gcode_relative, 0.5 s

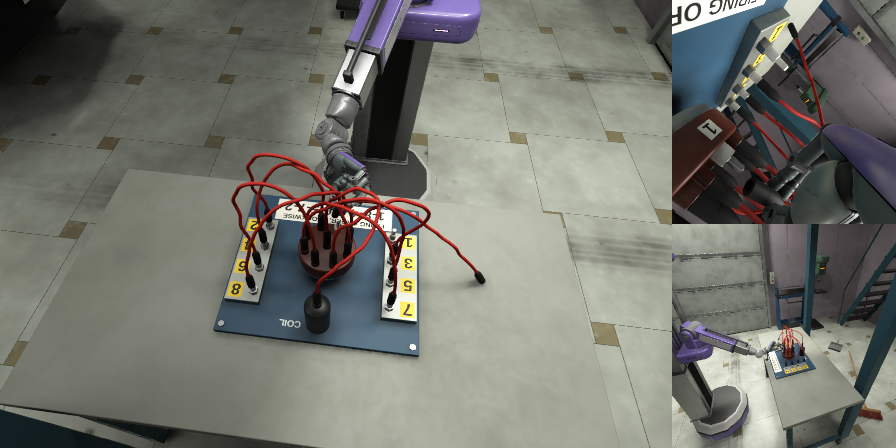R 761 -104 150, 96 -28 8, 28 96 2, 8, tips 15 31 124, 24 54 121, 9 54 124, -8 29 64, -17 31 56. Base. Camera 1277 -67 823, -57 -5 -82, -12 99 2

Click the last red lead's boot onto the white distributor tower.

G91 G1 X7.5 Y0.9 Z0.6 A12.1 B-3.5 C-4.0 S0.0
